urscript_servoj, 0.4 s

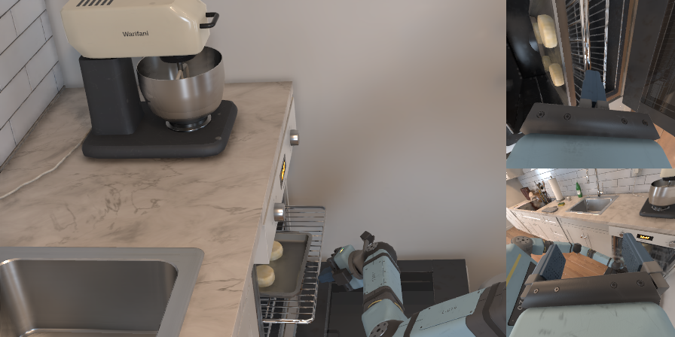R joints 64 26 -15 117 -84 70 1, 487 -138 1222, 18 98 -7, 98 -19 -3, 94. L joints 48 19 -68 66 -6 -63 -4, 787 210 569, 77 32 -54, -50 -21 -84, 0. Torso joints 101. Camera -460 1211 1838, 72 -47 -51, -60 -80 -10
servoj([1.1213, 0.4464, -0.2545, 2.0476, -1.4636, 1.2191, 0.0129]) # right
rq_move(0) # right
servoj([0.8411, 0.3359, -1.1925, 1.1440, -0.1132, -1.1012, -0.0712]) # left
rq_move(255) # left
set_torso([0.101])

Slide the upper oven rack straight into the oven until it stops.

servoj([1.1211, 0.4459, -0.2547, 2.0466, -1.4631, 1.2191, 0.0119]) # right
servoj([0.9143, 0.3095, -1.1608, 0.8897, -0.0584, -0.8939, -0.1393]) # left
rq_move(254) # left
